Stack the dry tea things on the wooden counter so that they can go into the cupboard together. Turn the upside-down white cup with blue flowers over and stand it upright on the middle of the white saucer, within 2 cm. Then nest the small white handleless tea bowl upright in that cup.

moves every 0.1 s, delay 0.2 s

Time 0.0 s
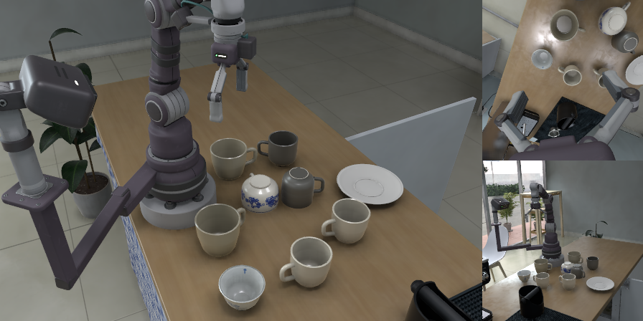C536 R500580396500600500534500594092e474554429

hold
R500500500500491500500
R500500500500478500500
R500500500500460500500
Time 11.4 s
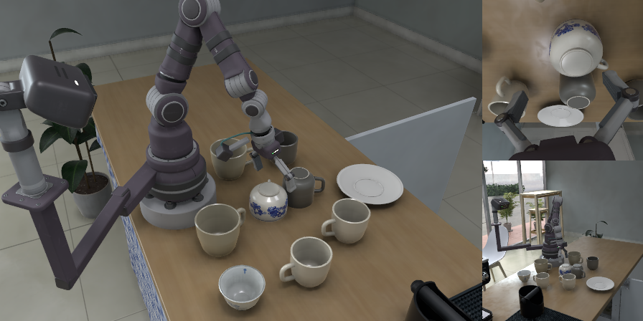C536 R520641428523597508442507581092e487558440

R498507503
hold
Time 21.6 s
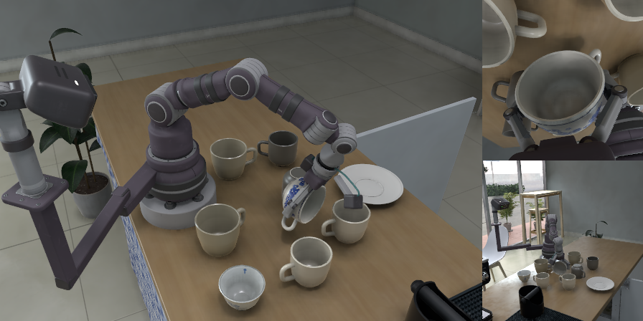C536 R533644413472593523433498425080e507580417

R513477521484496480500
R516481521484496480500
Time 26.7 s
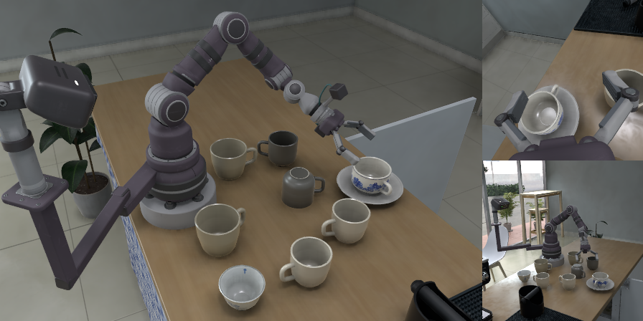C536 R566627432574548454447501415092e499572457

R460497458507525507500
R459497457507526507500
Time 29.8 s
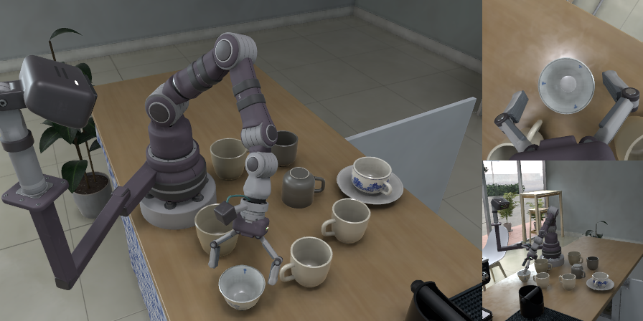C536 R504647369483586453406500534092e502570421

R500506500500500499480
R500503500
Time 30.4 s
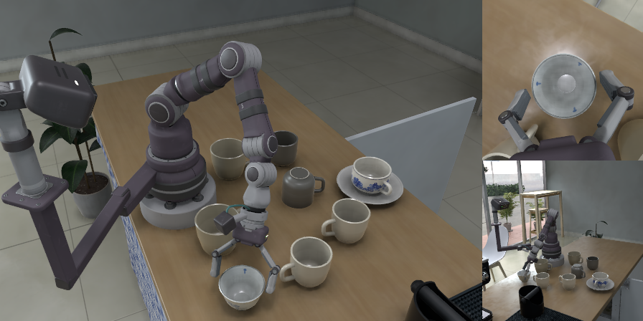C536 R504651369483587453406500534083e504573420

hold
hold
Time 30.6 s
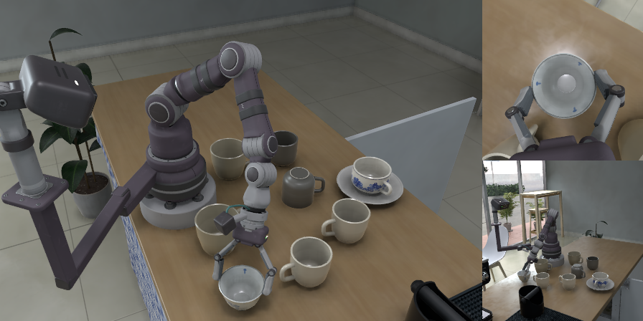C536 R504651369483587453406500534077e504573420

R500488500
R501474502500499500500
R504459509500495500500
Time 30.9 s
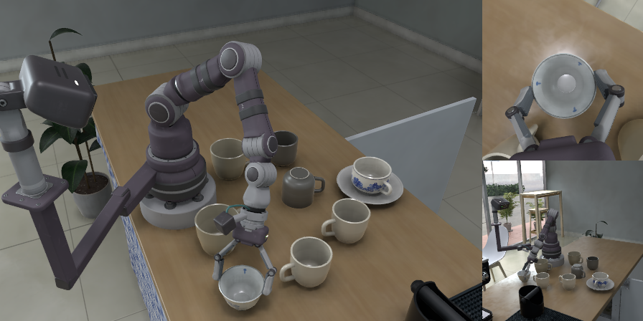C536 R504651369483587453406500534077e504573420

R508453518500491501500
R514460530500485501500
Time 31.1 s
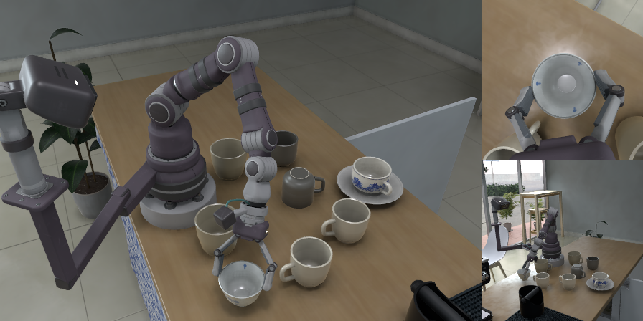C536 R505647369484587453406501534077e503571421

R519472540500480501500
R522484546500477500500
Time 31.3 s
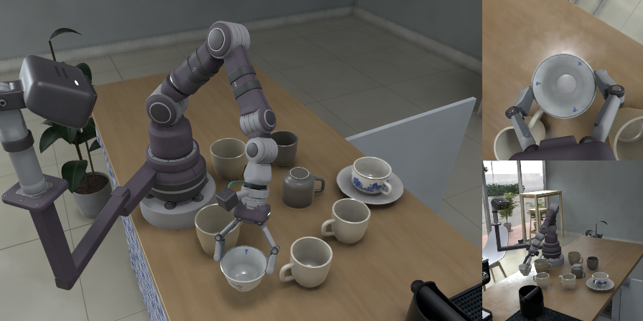C536 R506639372486587452404500529077e499566424

R525491549500475500500
R527495549500474500500
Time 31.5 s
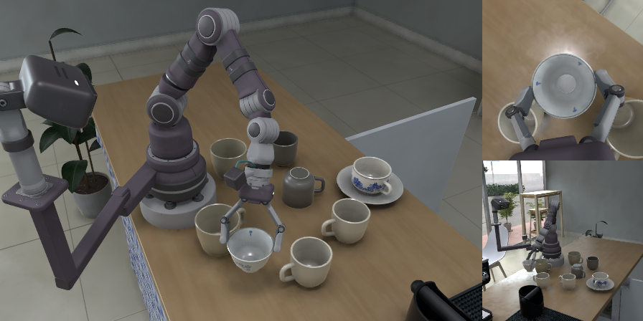C536 R508635377489587451402500521077e494562429

R530497548501474500500
R533498547501474500500
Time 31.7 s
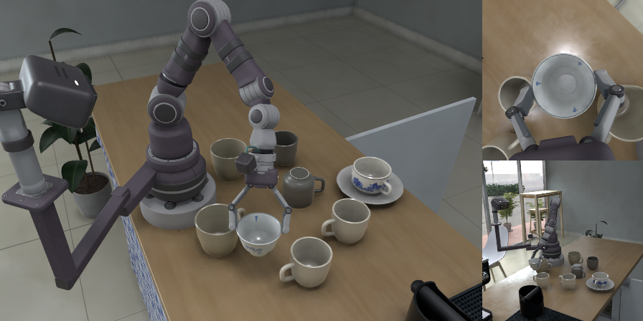C536 R512634384496587450400500509077e491559433

R535498547501474500500
R538498547500474500500
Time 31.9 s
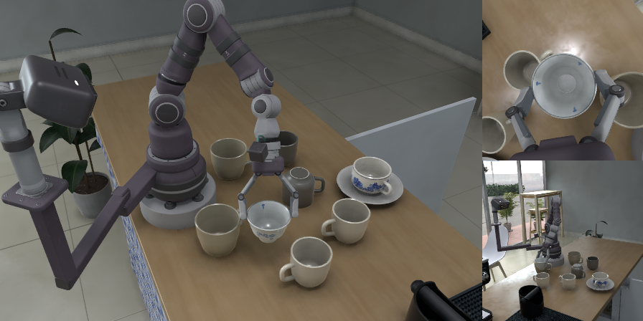C536 R517633394505587450400500491077e489558435

R540498546500474500500
R541498545500475500500
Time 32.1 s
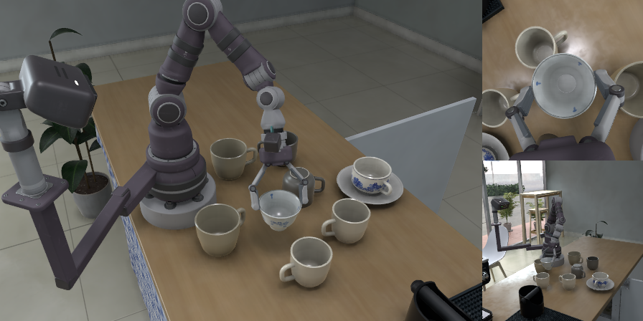C536 R523633401511587452403500477077e488558437

R543499544500475500500
R545499543500474500500
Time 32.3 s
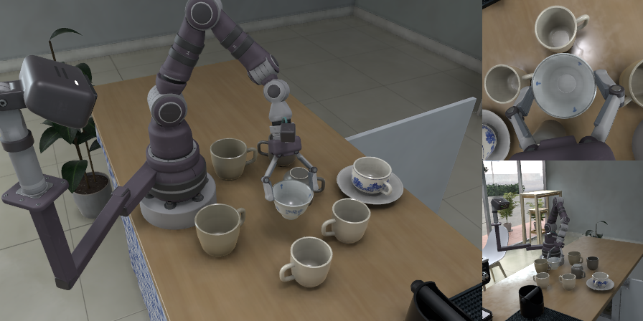C536 R529632408518587453407500464077e488558439

R546499543501474500500
R547498543501474500500
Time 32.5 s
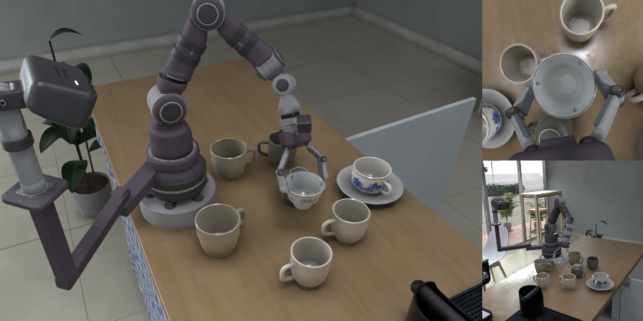C536 R536632415523587456412499452077e490559441

R548498542501474500500
R550498541500474500500
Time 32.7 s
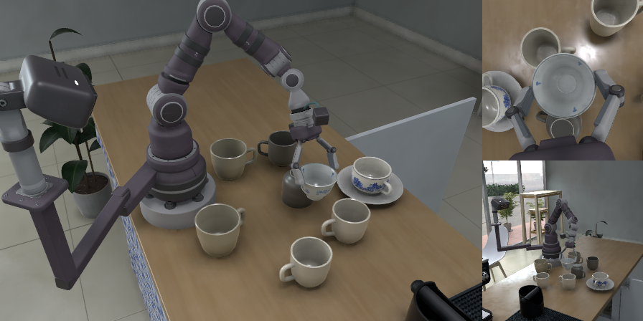C536 R543632421529587460420499440077e492561443

R551499540500474499500
R552499539500475499500
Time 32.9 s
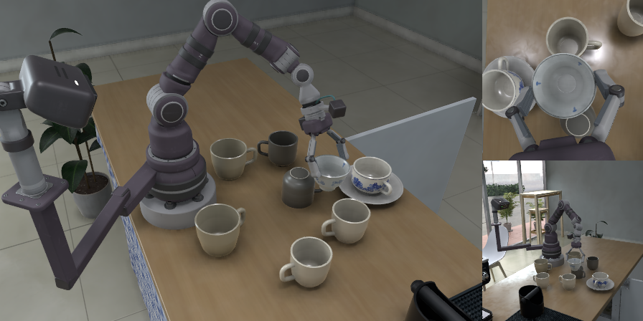C536 R550631428534587465429499430077e495563445

R551500537500476499500
R547501533500478500500
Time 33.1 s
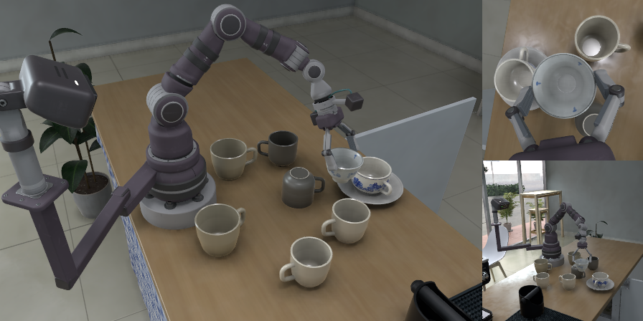C536 R558631434538587470439499420077e498566447

R541503529500480500500
R532507522501484500500
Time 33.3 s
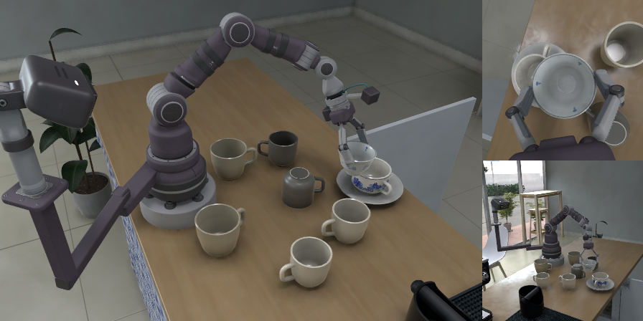C536 R565631439541587473447499415077e502570448

R523511516501489499500
R513510508
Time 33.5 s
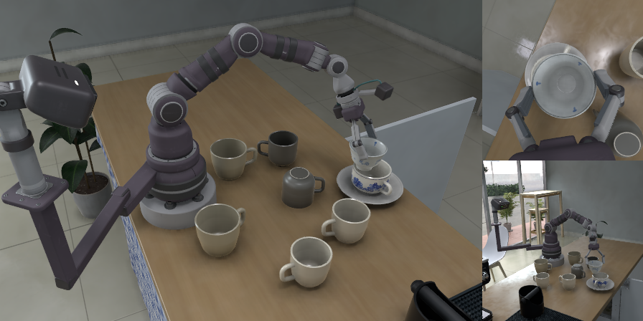C536 R573632445544587479460499409077e506575449

R507506504500497499500
hold
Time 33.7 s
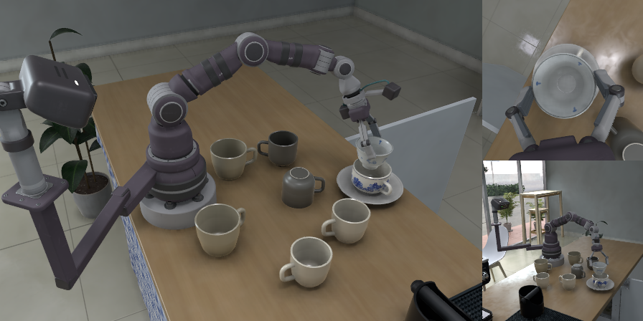C536 R576633447545587482464499407077e508580449

hold
hold
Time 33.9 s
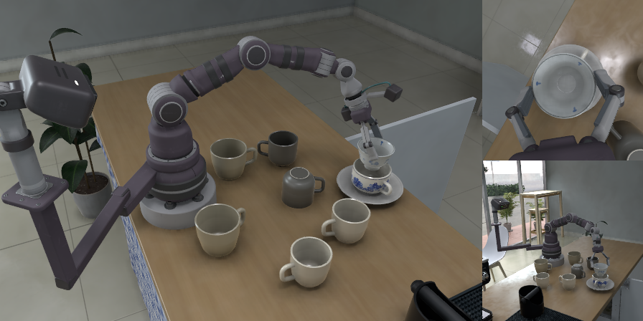C536 R577634448546587483466500406077e509581449

hold
R500510499
R500519499
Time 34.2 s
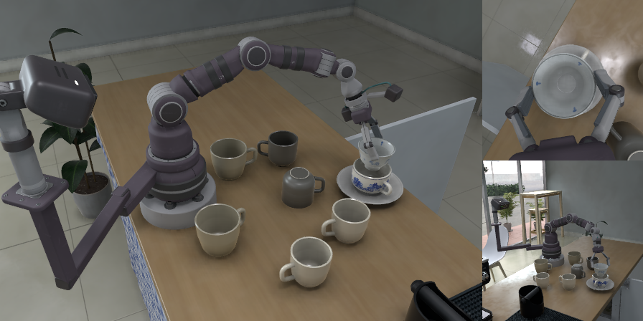C536 R577634448546587483467500406077e510582449

R500527499
R500528499
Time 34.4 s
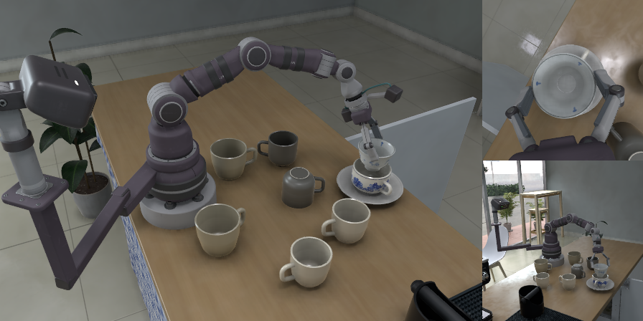C536 R577636448547587483467500406077e510582449

R500524499
R500520499500501500515
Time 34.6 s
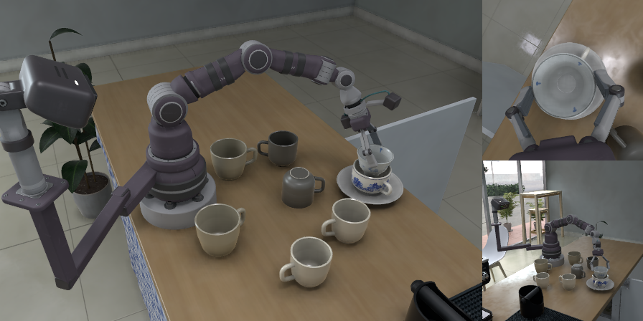C536 R577640448547587483467500406077e510584449

hold
R500506500
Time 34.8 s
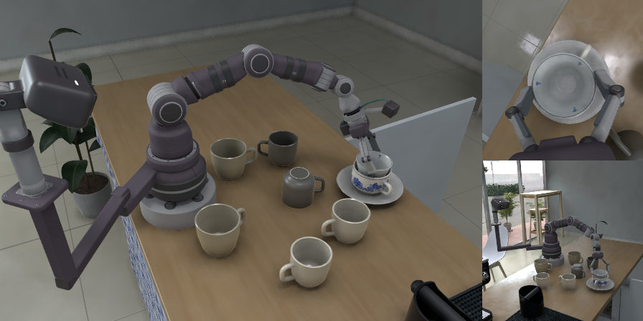C536 R577644448547587483467500406077e511586449

hold
hold
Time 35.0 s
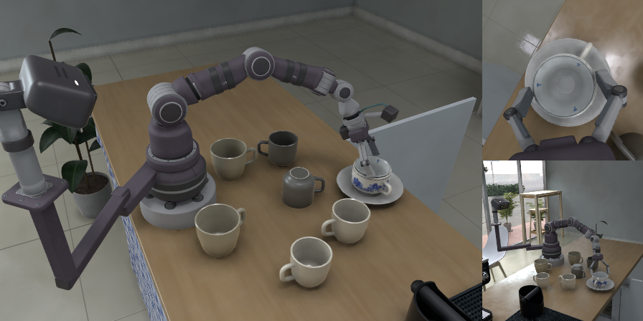C536 R577646447546587483466500406083e512587450

hold
hold
